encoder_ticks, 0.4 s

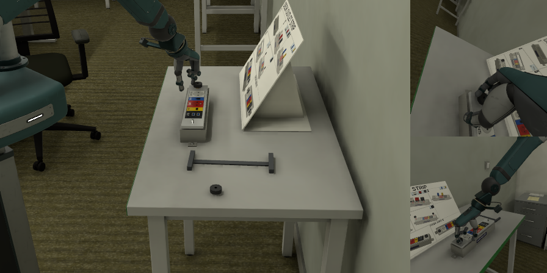R joints -94 60 77 6 0, -2 693 918, 0 0 -100, -6 100 0, 25, tips 16 18 124, 17 72 126, 6 43 74. Torso joints 739. Base. Camera 1036 -333 1536, -60 64 -48, 73 68 -2
980,2731,2922,2120,2051,25,16,18,124,17,72,126,6,43,74,739,0,0,2048

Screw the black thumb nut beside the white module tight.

981,2759,2864,2146,2000,25,15,19,124,16,75,125,6,43,75,739,0,0,2047
